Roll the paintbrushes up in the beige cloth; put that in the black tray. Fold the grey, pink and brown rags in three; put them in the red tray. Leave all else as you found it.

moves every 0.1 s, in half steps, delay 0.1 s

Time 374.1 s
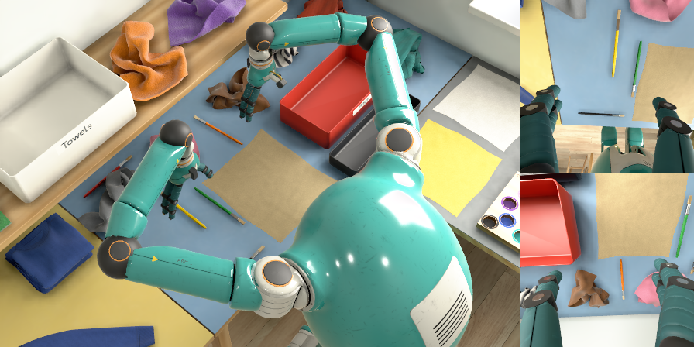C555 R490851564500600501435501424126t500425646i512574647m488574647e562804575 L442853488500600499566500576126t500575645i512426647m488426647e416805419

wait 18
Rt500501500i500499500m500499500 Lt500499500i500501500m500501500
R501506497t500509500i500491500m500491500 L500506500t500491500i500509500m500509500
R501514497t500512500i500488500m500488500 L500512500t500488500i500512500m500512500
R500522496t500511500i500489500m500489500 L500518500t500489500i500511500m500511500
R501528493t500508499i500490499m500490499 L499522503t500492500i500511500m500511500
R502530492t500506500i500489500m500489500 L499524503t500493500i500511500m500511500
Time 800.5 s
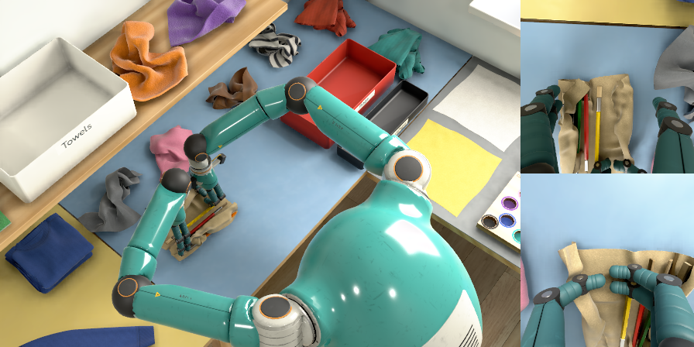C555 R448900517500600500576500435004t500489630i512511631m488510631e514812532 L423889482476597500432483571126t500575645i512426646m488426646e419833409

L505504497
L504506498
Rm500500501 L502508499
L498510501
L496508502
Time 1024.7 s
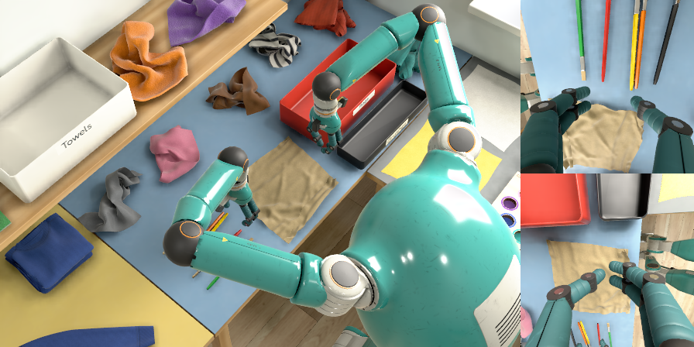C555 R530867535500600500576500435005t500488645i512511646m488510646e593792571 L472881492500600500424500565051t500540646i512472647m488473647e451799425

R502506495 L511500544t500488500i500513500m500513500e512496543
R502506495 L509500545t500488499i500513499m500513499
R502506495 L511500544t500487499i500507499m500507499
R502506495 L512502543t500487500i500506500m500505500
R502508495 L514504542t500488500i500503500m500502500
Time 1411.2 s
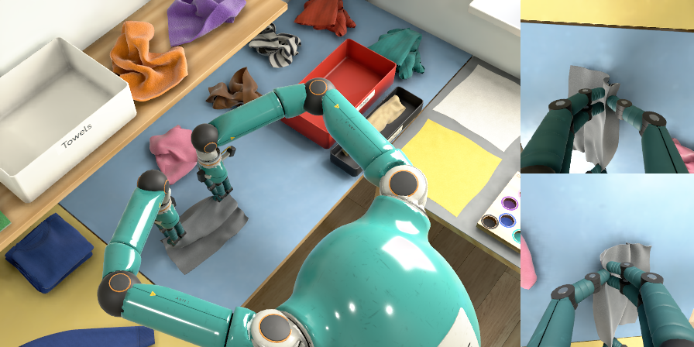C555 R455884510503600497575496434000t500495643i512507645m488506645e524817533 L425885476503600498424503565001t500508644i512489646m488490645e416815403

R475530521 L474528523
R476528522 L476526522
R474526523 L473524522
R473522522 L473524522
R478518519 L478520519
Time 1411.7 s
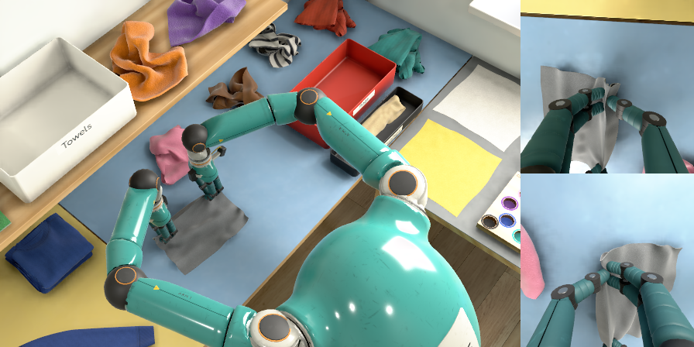C555 R448892516503600497575496434000t500495643i512507645m488506645e519822530 L418892482503600498424503565001t500508644i512489646m488490645e418820409

R485512515501500502500 L485514515
R492506507
R496502502
hold
hold
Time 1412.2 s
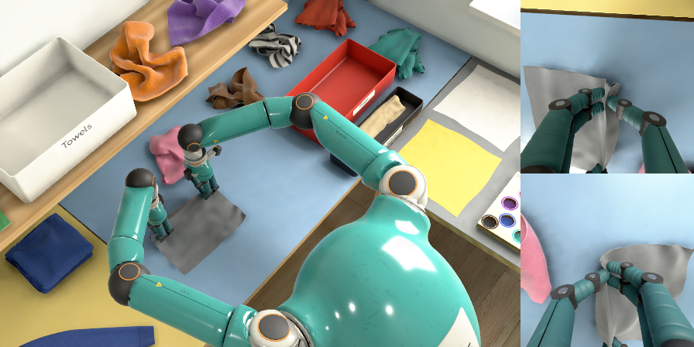C555 R446893518503600498575497434000t500495643i512507645m488506645e517823528 L416894483502600498424503565001t500508644i512489646m488490645e419822411

L498500501
Rt500503499i500497499m500497499 Lt500494498i500506498
R498500501t500496501i500502501m500503500 L498500501t500497499i500504498m500503499
Rt500492502i500506502m500506501 L498500501t500504501i500499500m500498501
Rt500488502i500509501m500509501 Lt500508501i500496500m500495501
Rt500493501i500506501m500506501 Lt500508502i500495501m500494501
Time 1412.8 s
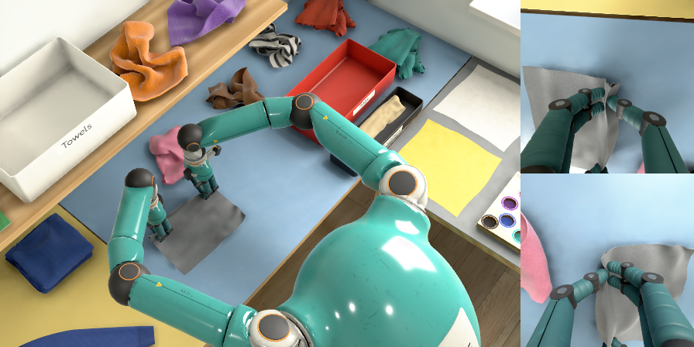C555 R446894518503600498575497434003t500490645i512510646m488510646e517823528 L416894484502600498424503565004t500510644i512489646m488489646e419822412

R497500499t500493500i500507500m500507500 L498500501t500508501i500493501m500493501
Ri500504500 L498500501499500498500m500496500
Li500497500
Lt500501500
hold
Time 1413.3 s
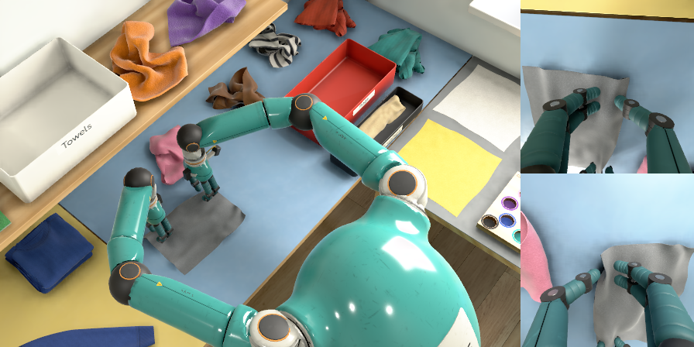C555 R445894518502600498575497434020t500481645i512518647m488518646e517823528 L416894484503600498424504565020t500520646i512482647m488482646e419822412

hold
R501492502t500498500i500502500m500502500 L500490500501500502500t500501500i500498500m500498500
R501482502501500502500t500496500i500504500m500504500 L500482500t500504500i500496500m500495500
R502472499i500504500 L502472499501500502500m500496500
R505470497501500502500t500496500i500504500m500504500 L506470494501502502500t500503500i500497500m500496500
R513476491t500498500 L512476489t500502500i500498500
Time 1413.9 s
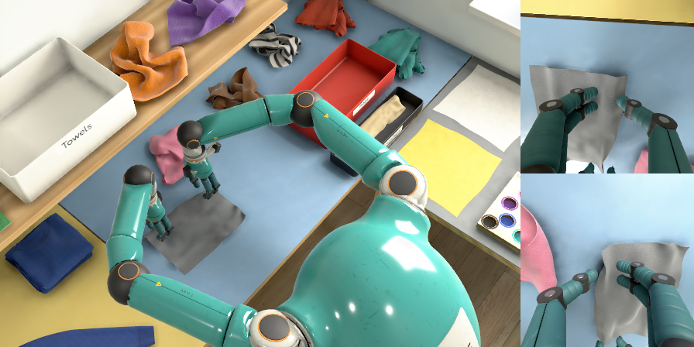C555 R446888518501600498575498434028t500477645i512522647m488522646e518821529 L416889483502600498425502566028t500523646i512478647m488478647e419819411

R523484483t500498500i500502500 L520484482501500502500t500502500i500498500m500498500
R530490479502500499500 L526490477
R532494476i500501500m500501500 L531494474m500499500
R534496475 L532496471i500499500
R534496475t500499500i500501500m500501500 L532498471t500501500i500499500m500499500
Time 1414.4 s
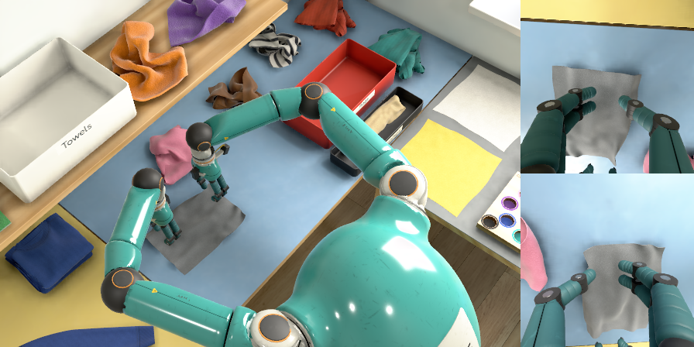C555 R453886512501600500575499434032t500475645i512524647m488524646e523818533 L423886477500600499425501566032t500525646i512476647m488476647e417816404

R534496475 L530498472e495486478
R533496473t500499500i500501500m500501500 L530498472t500501500i500499500m500499500
R533496473 L532496471
R534496475t500499500i500501500m500501500 L532496471t500501500i500499500m500499500
R534498475e515486507 L531496474
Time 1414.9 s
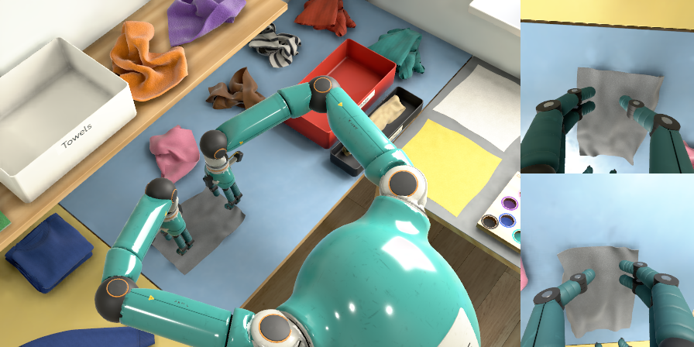C555 R463885505501600500575499434034t500474645i512525647m488525646e529816536 L432885469501600499425501566034t500526646i512475647m488475647e415814398

R532498476 L530496475
R525498479 L524498478
R517498486 L518498483
R510498492
L504500498
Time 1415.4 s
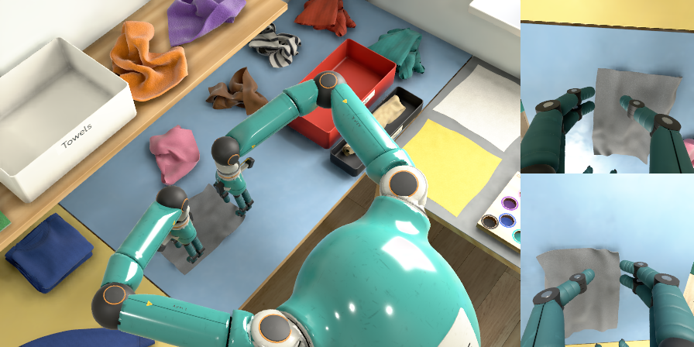C555 R469884500501600499575499434035t500473645i512525647m488525646e531814537 L437885464501600499424501566035t500527646i512475647m488475647e415813395

L500500500
hold
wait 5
R500506500500498500500 L497506499
R498512501i500499500 L492512498500502500500t500499500i500501500m500501500
R498520501500498500500t500501500m500499500 L487518498
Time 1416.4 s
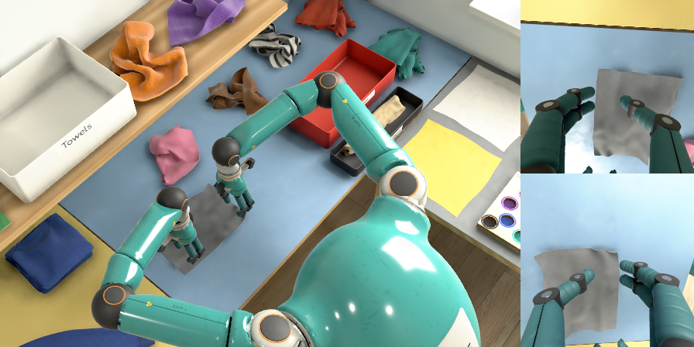C555 R468885500501600499576499435035t500473645i512525647m488525646e531815537 L437886464501600499425501566035t500527646i512475647m488475647e414813395

R497524499500496500500m500499500 L486522496500504500500
R497526499500496500500t500504499i500497499m500497499 L486526496t500499500
R496526500500496500500t500500501i500499500m500501500 L486526496500502500500
R498526501t500500501m500500501 L492528498
R500526500t500499500i500501500 L497528499
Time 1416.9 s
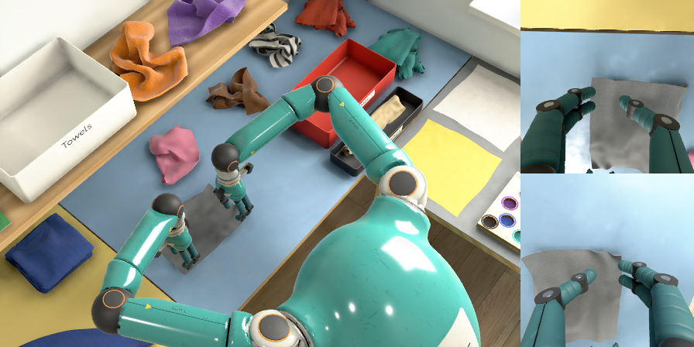C555 R468892500502600499578498437033t500475646i512524647m488525646e530818537 L433893463501600499427502568032t500525646i512476647m488475647e414817394

R500522500m500499500 L500522500
R500514500 L500516500
R500508500
L500502500
hold
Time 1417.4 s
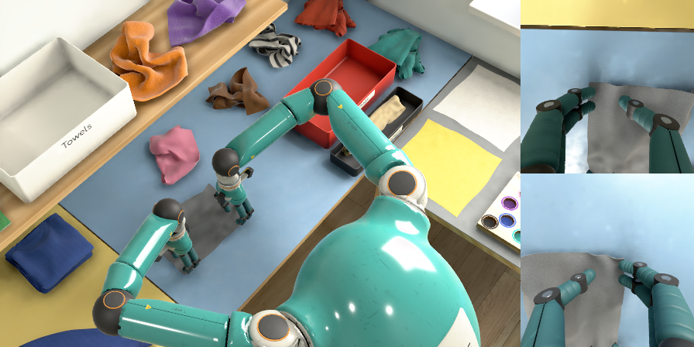C555 R468896500501600499578498437032t500474645i512524646m488524646e529820537 L433896463501600499427502568032t500525646i512476647m488475647e414819394

hold
L500502500
R500502500
R500504500 L500504500
R500506500 L500506500
R498508501 L500510500
R498508501 L500510500
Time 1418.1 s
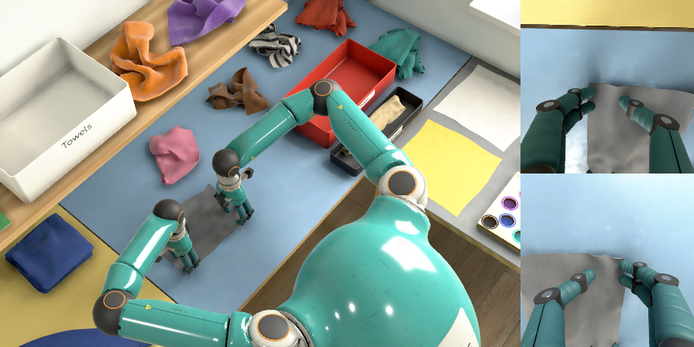C555 R468897500501600499578498437032t500474645i512524646m488524646e529821537 L433897463501600499427502568032t500525646i512476647m488475647e414820394

R500508500 L500508500
R500500500 L500500500
Rt500499501
hold
hold
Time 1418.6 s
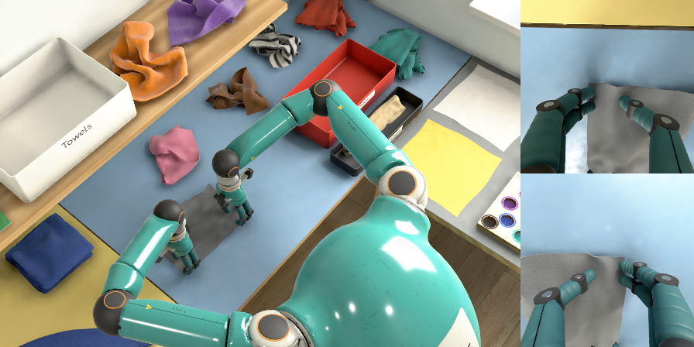C555 R468897500501600499578499437032t500475645i512524646m488524646e529821537 L434898463501600499427502568032t500525646i512476647m488476647e414820394

Rt500499501
hold
R500502500 L498502501
R500504500 L498504501
hold
R500506500 L500506500i500501500
hold
Rt500498500
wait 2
L498506501
Rt500498501
Li500500499
Lm500501500
R500506500 Lt500501500
hold
Li500500501
Lt500501500
L500508500
Rt500497501
L498506501m500501501
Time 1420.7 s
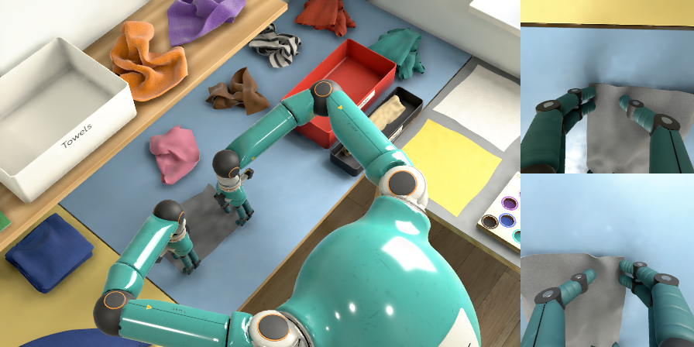C555 R468897500501600500578499437032t500475645i512524646m488524646e529821537 L433898463501600499427502568032t500525645i512476646m488476647e414820395

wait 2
Rt500500501i500498500m500499500 Lt500499500i500501500m500502500
Rt500503500m500497500 Lt500496499i500503499m500503499
Rt500507498i500495499m500494499 Lt500492498i500506499m500506499
Rt500511497i500492498m500491498 L500506500500500500500t500489497i500508498m500509498
R502506499t500511497i500492498 Li500507498
Rt500508498i500494499m500494499 Lt500494499i500506499m500507499
R502504499i500496499m500496499 Lt500496499i500505499m500505499
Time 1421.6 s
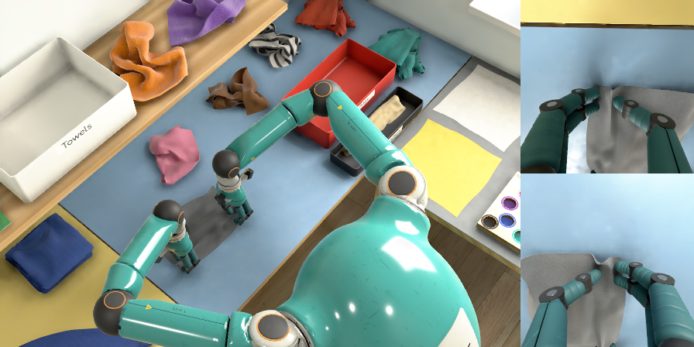C555 R468898500501600499578499437013t500486643i512516645m488515645e529822537 L433898463501600499427502568014t500515643i512483644m488484645e414820395

R500504500499500498500t500502500i500498500m500498500 L499506498t500497500i500504500
R500504500t500500501 Lt500497500i500503500m500504500
R500506500i500500501 L498506501499500498500
Rt500500501i500499500m500499500 L498506501t500498500i500502500m500503500
R500506500497500499500t500502500i500498500m500498500
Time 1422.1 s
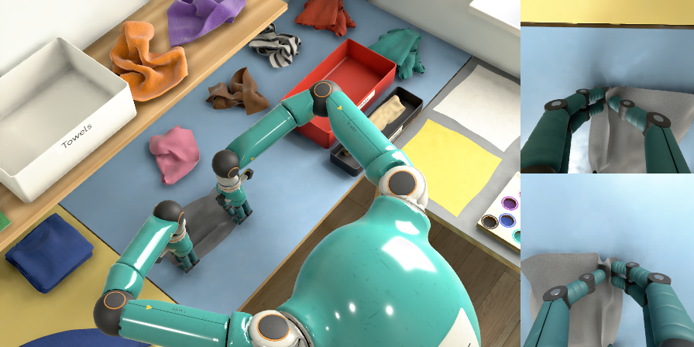C555 R468898500502600499578498437007t500488642i512514645m488513645e529822537 L434898463502600498427503568004t500510642i512489644m488489644e414821395

Rt500503500i500497500m500497500 Li500502500
Rt500504499i500496499m500496499 Lt500499500m500502500
Rt500504499i500496499m500496499 Lt500498500i500502500m500503500
Ri500496499m500496499 Lt500497499i500503500m500503500
Lt500496499m500503500
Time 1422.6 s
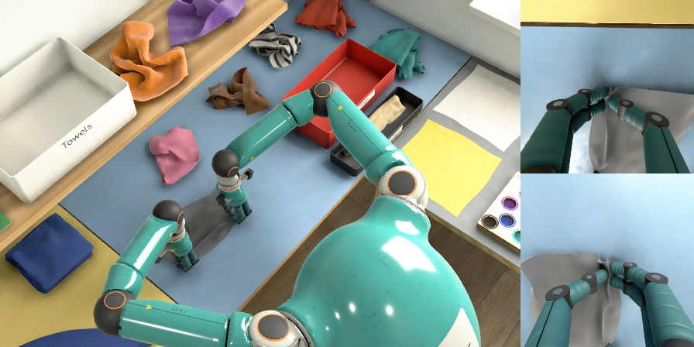C555 R468898500502600498578497437001t500492642i512509644m488509644e529822537 L434898463502600498427503568001t500509642i512491644m488490644e414821395

R500506500499500498500t500503500 Li500503500m500504500
L497508499499500498500t500496499m500504499
Ri500497499m500496499 Li500503499
Rt500504499 L498506501m500505499
Lt500496499i500504499
R502506499m500495499
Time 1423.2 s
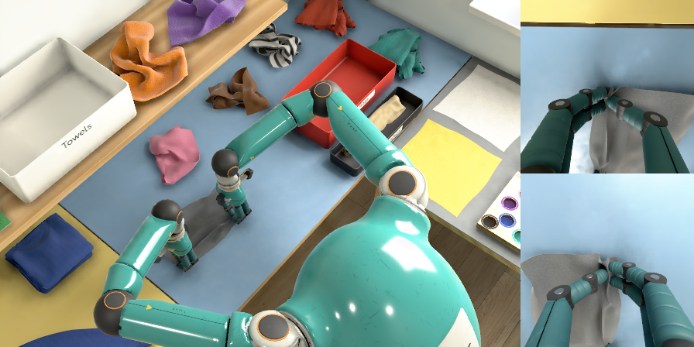C555 R468898500502600498578497437000t500492642i512509644m488509645e529822537 L433898463503600498427503568000t500508643i512492644m488491645e414821395

hold
Lt500495498
R500506500i500496499 Li500504499
L499506498m500506498
R500504500499498498500
Rt500505499
R500506500m500495498
Ri500496499
Rt500505498m500494498
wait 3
Ri500495498
hold
hold
R500504500501502497500 L500504500497500499500
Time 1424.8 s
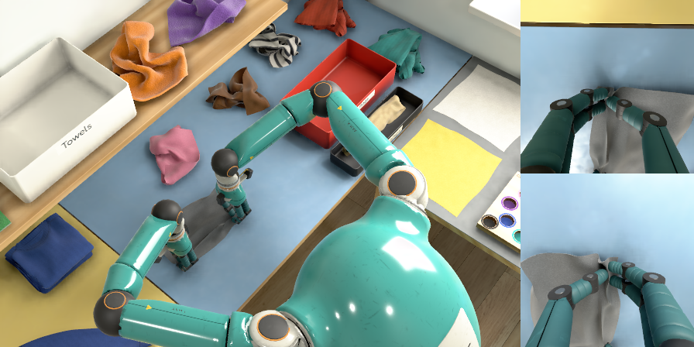C555 R468898500502600497578497438000t500492643i512509645m488509646e529822537 L434898463503600498427503568000t500508643i512493644m488491645e414821395

R500500500 L499500498
R500494500 L499494498500498500500
R500490500500502500500 L502488499m500505499
R498486501500504500500 L504486498500498500500t500495498i500503499
R498486501500504500500 L502486499498498501500
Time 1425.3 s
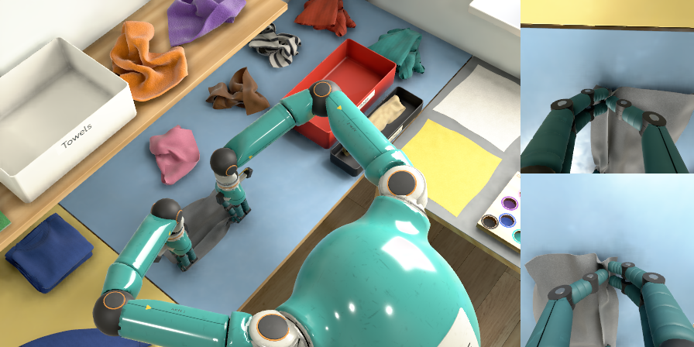C555 R468896500503600498577496436000t500492643i512508645m488509645e529821537 L434896463503600498426504567000t500507643i512494644m488494645e414820394

R496486502 L502486499
R498486501500502500500 L502486499500498500500t500495498i500504499m500504499
R498488501 L502490499
R500492500500502500500 L502492499500498500500
Lt500494498
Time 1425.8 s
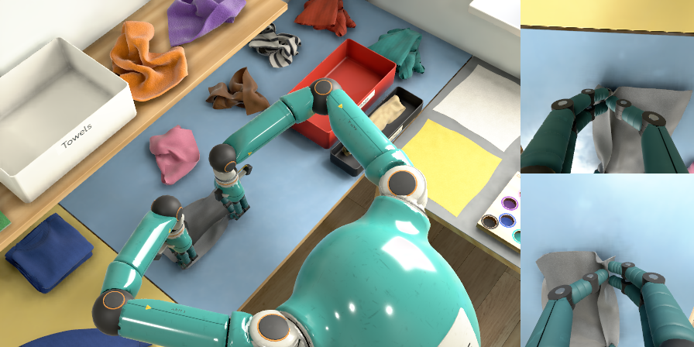C555 R467892501503600498575496434000t500492643i512508645m488509645e529819537 L434893463503600497425504566000t500507643i512494645m488494645e414818394

Lm500504498
hold
Lt500494497i500505498m500505498
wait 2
R498488501 L498490501
R496474502 L497474504
R495454503t500506498 L496454505
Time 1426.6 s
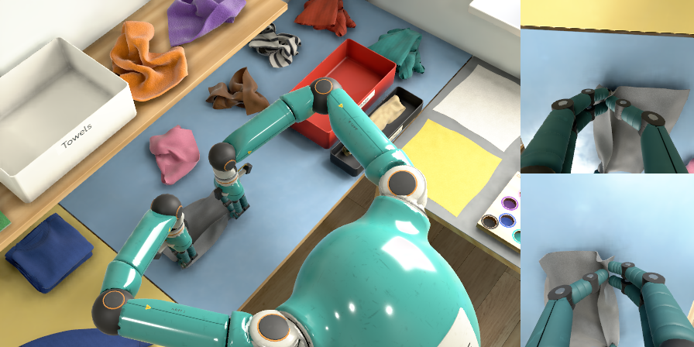C555 R467890501503600498575496434000t500492643i512508645m488508645e529818537 L434890463503600497425504566000t500507643i512494645m488494645e414817394

R496442505 L496440505
R494434506 L494432506
R493432504m500494498 L494432506
R493432504i500495499 L494434506
R494432506 L494432506
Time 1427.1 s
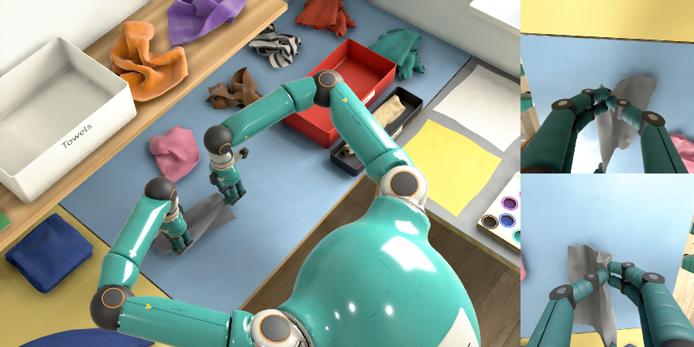C555 R465872502503600498575496434000t500493643i512508645m488507645e530810536 L432873465503600497425504565000t500507643i512494645m488494645e415809393

R492434507 L492432507e509462504
R489434508t500506498i500495498m500494498 L490434508e508468502
R486436512 L486436512e508474507
R484436513 L484438513
R483436514t500507497i500494498 L484434516
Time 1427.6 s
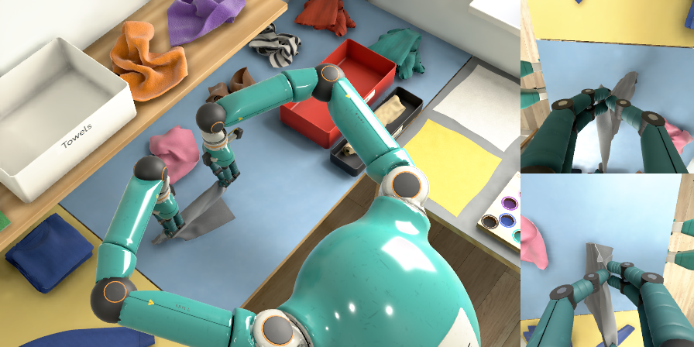C555 R462854505503600498575496434000t500493644i512508645m488507646e529802533 L429855467503600497425504566000t500507643i512494645m488494645e417801395

R483438514 L484436516
R481436515e488466479 L484438516
R481436515 L484436516
R483436514501498502500 L483436514
R483438514 L483438514
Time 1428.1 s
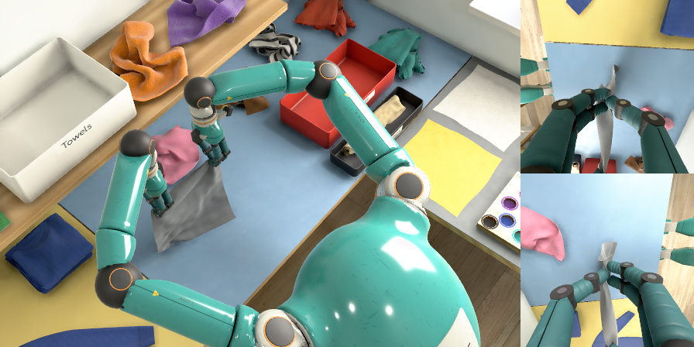C555 R457837509503600498575496435000t500493644i512507646m488507646e526794528 L424837472503600497425504566000t500507643i512494645m488494645e421795400

R486448512 L486448512
R489462508e491476480 L490460510e515474515
R494478506e495480487 L494478506e512478505
hold
R500500500
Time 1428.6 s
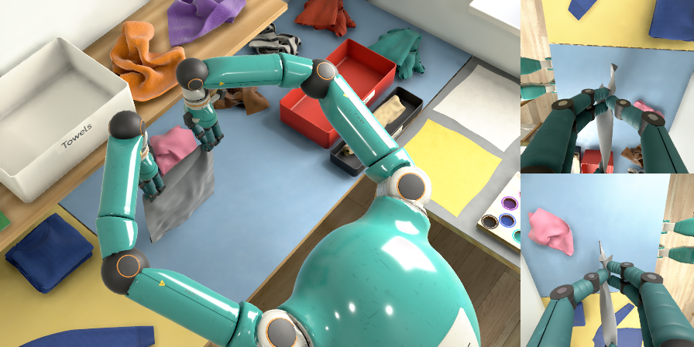C555 R455828511503600498576496435000t500493644i512507646m488507646e524789524 L422828474503600497425504566000t500507643i512494645m488494645e424790403

hold
hold
hold
hold
hold
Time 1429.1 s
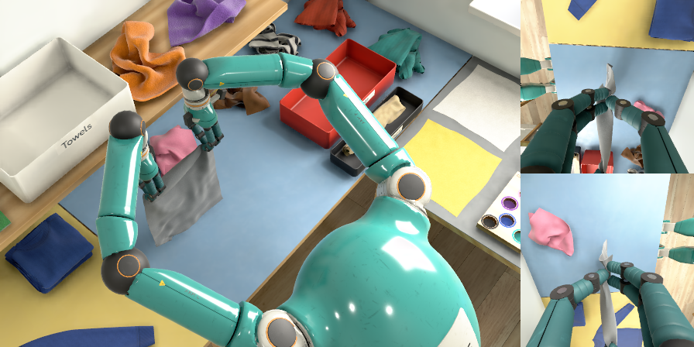C555 R455828511502600498576497435000t500493644i512507646m488507646e524789524 L422829474503600497425504566000t500507643i512494645m488494645e424790403

hold
hold
hold
hold
hold
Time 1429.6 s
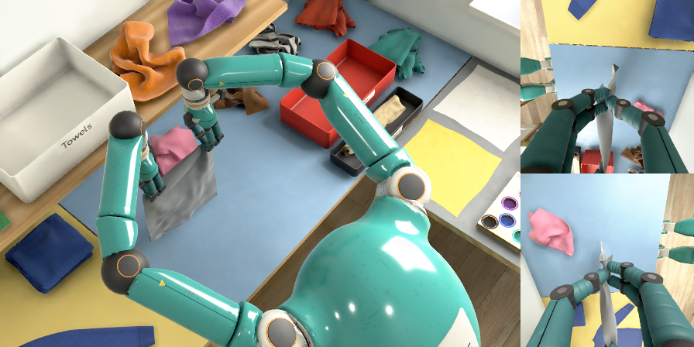C555 R455828511503600498576497435000t500493644i512507646m488507646e524789524 L422829474503600497425504566000t500507643i512494645m488494645e424790403

hold
hold
hold
hold
hold
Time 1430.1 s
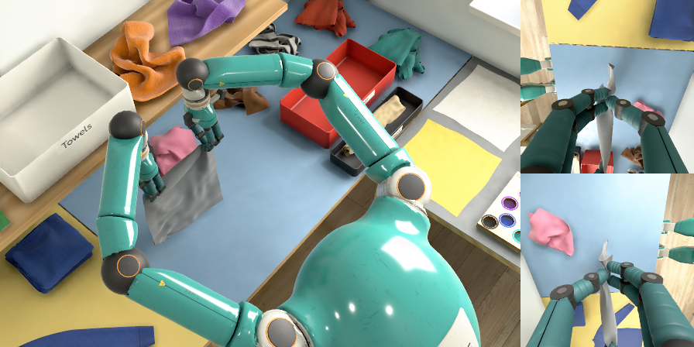C555 R455828511503600498576497435000t500493644i512507646m488507646e524789524 L422829474503600497425504566000t500507643i512494645m488494645e424790403

hold
hold
hold
hold
hold
